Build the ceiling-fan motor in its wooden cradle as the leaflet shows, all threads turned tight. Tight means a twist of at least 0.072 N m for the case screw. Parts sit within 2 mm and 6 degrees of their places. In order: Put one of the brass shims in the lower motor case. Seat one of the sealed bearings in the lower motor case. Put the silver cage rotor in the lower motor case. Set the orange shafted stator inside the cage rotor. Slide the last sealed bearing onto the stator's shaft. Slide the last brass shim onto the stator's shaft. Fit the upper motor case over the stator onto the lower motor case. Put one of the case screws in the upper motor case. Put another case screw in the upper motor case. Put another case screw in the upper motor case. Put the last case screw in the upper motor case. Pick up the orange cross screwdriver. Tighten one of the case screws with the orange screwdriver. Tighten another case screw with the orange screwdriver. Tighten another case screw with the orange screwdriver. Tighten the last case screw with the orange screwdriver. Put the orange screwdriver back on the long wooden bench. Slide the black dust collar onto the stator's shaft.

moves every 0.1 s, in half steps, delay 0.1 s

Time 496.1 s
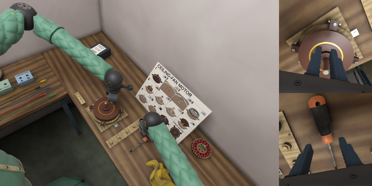C556 R532735330500600500562500422052e570650214 L479715376500600500489500401017e369623425

L405496535
L404510537
L404522537e404488488
L404528537e408490484
L405530535e412494480
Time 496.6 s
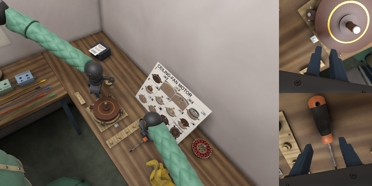C556 R532735330500600500562500422052e570650214 L451719388500600500489500401017e341620423

L405532535501500501503e411492479
L408528535e417490476
L405530535e417486473
L405532535
L411534535
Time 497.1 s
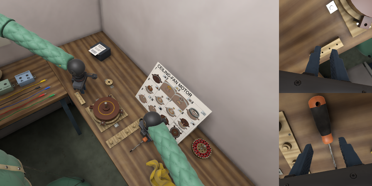C556 R532735330500600500562500422052e570650214 L428727397500600501489501401020e317616415

L431546527500498500500
L462558513
L484558504
L496552499
L499530499
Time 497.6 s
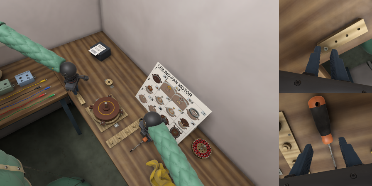C556 R533735330500600500562500422052e570650214 L418741401500600500490500400020e313618413

hold
L500500497
hold
hold
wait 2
L501498496
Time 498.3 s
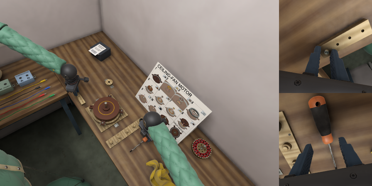C556 R532735330500600500562500422052e570650214 L418742401500600500490500400020e313619413

hold
hold
L501502496
L501502496500502500500
hold
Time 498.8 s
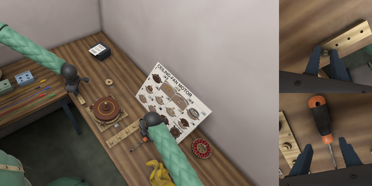C556 R532735330500600500562500422052e570650214 L418742401500600500489500401020e314619414

L500500497
hold
hold
L500500497500500500480
hold
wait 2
